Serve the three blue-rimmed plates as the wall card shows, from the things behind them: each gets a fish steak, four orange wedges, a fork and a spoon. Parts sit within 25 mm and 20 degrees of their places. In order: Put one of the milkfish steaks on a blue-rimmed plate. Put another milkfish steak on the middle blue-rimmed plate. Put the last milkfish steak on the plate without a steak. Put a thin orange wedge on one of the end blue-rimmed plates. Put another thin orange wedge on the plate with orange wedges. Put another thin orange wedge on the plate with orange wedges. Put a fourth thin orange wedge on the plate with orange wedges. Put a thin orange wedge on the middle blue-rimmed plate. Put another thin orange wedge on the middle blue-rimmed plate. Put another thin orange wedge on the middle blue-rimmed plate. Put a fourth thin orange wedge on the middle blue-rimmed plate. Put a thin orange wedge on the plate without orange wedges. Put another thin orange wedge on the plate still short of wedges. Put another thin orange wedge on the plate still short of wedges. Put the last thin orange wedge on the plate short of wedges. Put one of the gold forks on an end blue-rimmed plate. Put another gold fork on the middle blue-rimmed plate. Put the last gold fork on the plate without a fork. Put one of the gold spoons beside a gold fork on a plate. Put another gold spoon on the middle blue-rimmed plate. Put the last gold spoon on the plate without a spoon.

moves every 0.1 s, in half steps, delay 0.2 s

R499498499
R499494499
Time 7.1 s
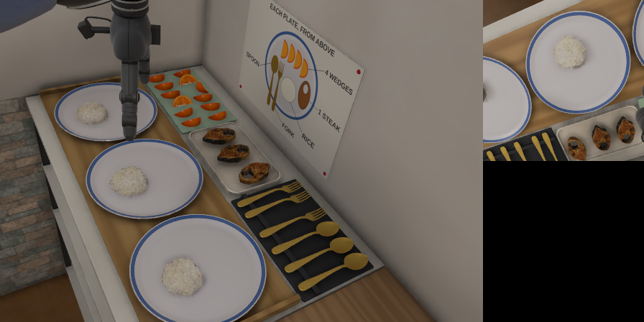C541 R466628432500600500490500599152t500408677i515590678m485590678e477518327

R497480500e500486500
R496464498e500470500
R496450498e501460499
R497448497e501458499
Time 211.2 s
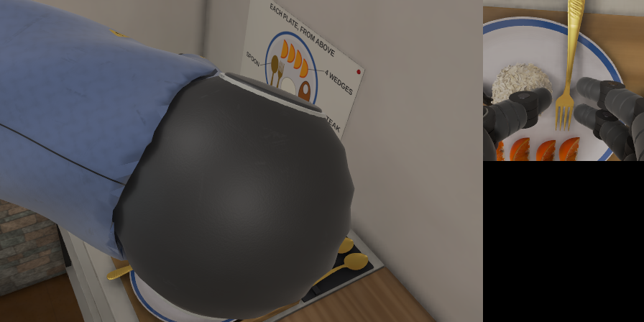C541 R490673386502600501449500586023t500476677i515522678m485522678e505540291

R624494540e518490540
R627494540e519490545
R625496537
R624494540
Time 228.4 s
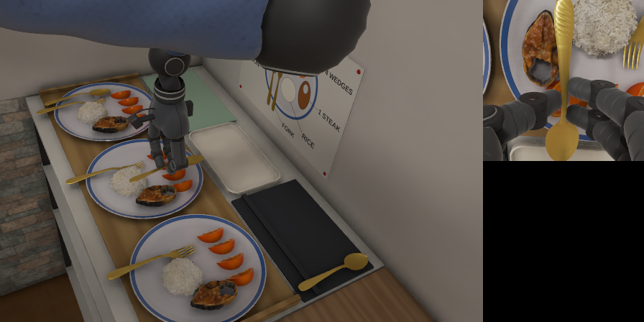C541 R480671438501600500448500585003t500488674i515512677m485513676e518538351

R401514543e488520593
R421528532
R441538525
R467540511
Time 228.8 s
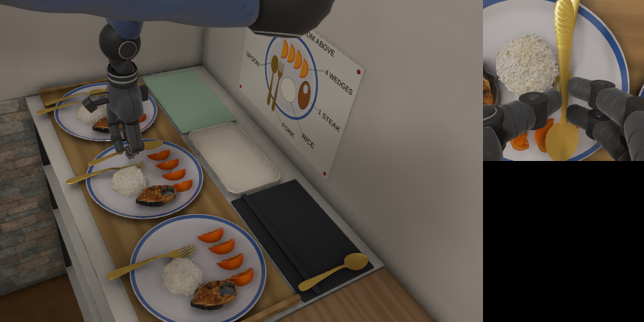C541 R456673449502600500448501585003t500488674i515512677m485513676e516541374

R487534504
R496520498
hold
hold
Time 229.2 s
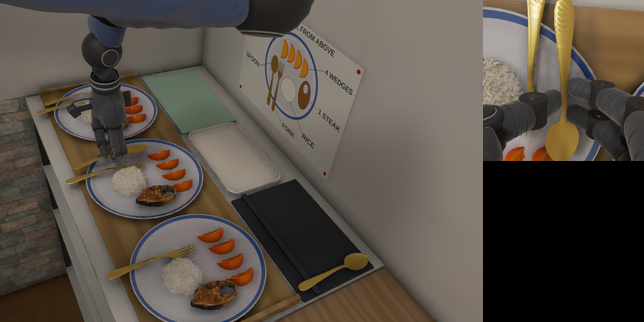C541 R448681453501600500448501585003t500488674i515512677m485513676e514548384

hold
Rt500506498i500494498m500496499
R497496500t500502499i500498499m500499499
Rt500499500i500501500m500501500
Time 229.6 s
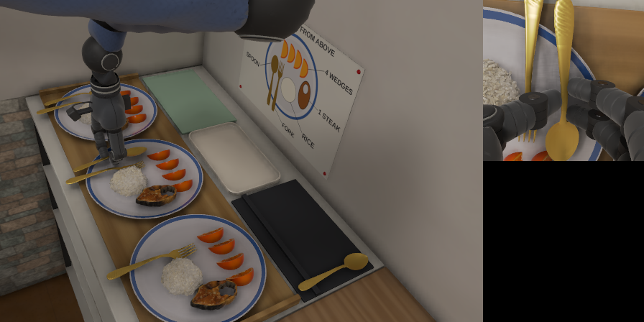C541 R448682453501600500448500585003t500488674i515512677m485513676e514549384

Rt500498500i500502500m500502500
R499496499i500502500
hold
R497496500
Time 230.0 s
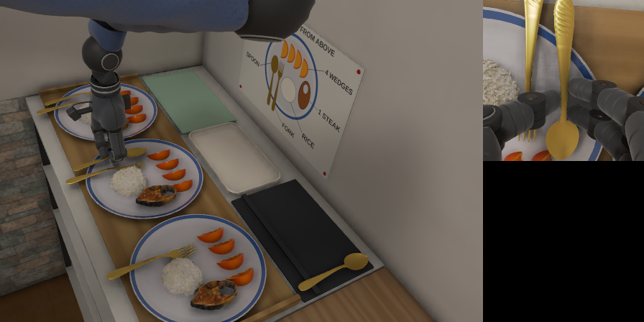C541 R448682453501600500448500585007t500485675i515514677m485515677e514549384

Rt500498500i500502500m500501500
R497496500t500494502i500505501m500504501
R500480497t500492502i500507501m500506501
R506460495m500506501e508472482
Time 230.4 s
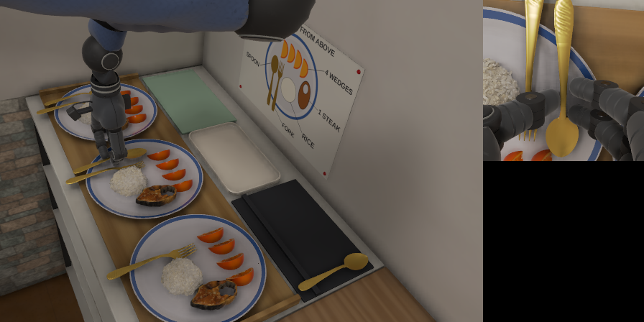C541 R448682453501600500448500585009t500484675i515516677m485516677e514549383

R535450482t500496500
R567450463t500498500
R594464448i500501500
R608482441e513480379
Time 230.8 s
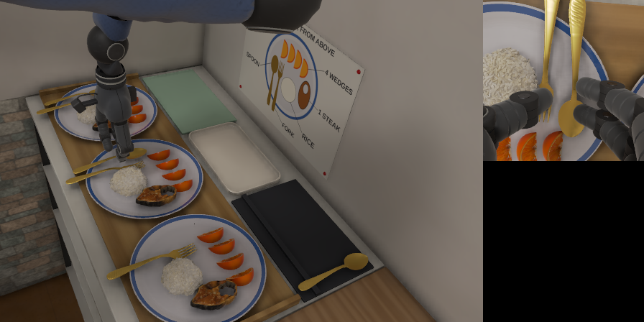C541 R454674450501600501448500585022t500477676i515522678m485522678e515544378

R616494439e509484377
R618496440e502488384
R618496440500500500500e496494389
R616498439e493496395
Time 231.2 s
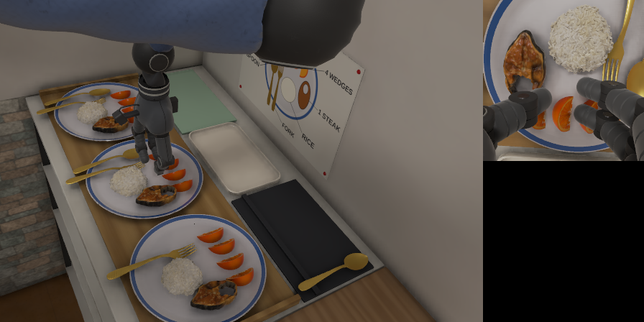C541 R478671437501600501448500585023t500477676i515523678m485522678e518539353

R617498438e489498412
R617496438499500499500e489494420
R617496438e488498434
R617496438e488498440
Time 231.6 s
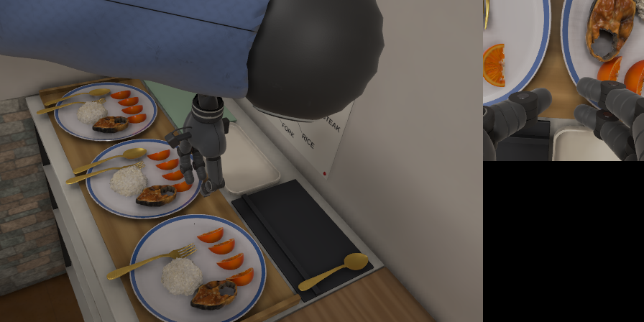C541 R505671424500600501448499585023t500477676i515523678m485522678e517537330

R617496438e488498449
R618496440
R617496438
R616498439
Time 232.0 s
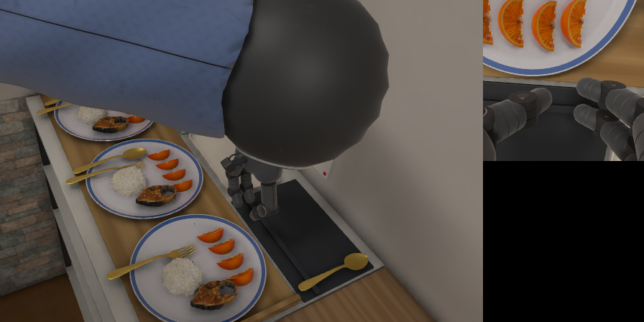C541 R531671410499600501448499585023t500477676i515523678m485522678e514536316

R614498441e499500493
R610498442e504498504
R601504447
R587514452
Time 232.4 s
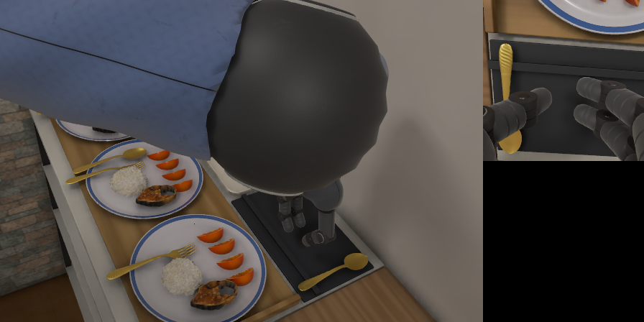C541 R557671397499600500448499585023t500477676i515523678m485522678e513537310

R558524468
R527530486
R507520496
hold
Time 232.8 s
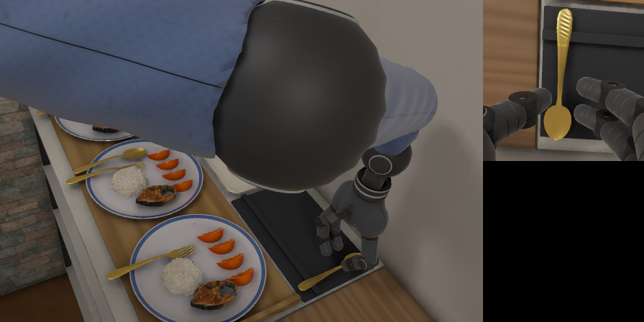C541 R574676388499600500448499585023t500477676i515523678m485522678e513538312

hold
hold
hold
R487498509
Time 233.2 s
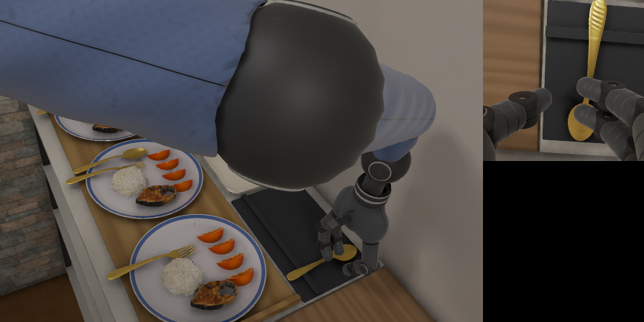C541 R574678387500600500448500585023t500477676i515523678m485522678e514538313

R475498520
R471498524500502500500
R472496520
R481496512
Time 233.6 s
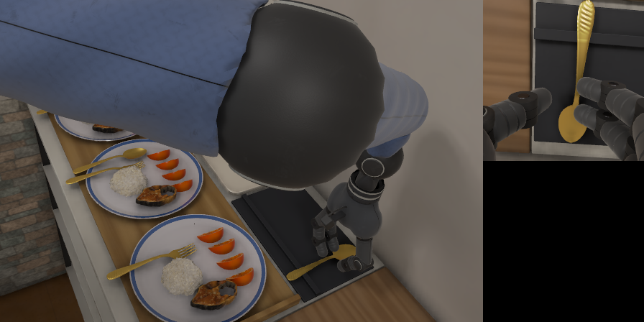C541 R571678390500600500448500585023t500477676i515523678m485522678e514539314

hold
R497496500
hold
R497498500t500504500i500496500m500496500
R499512501499502501500t500502500i500498500m500499500
R499524501t500506498i500495498m500495498e506508530
